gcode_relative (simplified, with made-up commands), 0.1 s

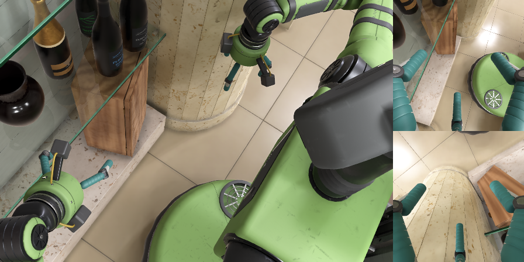R 288 -297 516, 0 0 -100, 0 100 0, 102. L 416 131 601, 17 -73 -67, -72 -55 42, 102. Camera 178 290 1386, 11 -41 -91, -84 -53 13

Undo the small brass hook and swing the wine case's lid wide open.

T1 G91 G1 X0.0 Y0.0 Z-8.3
T2 G91 G1 X0.1 Y0.2 Z-8.3
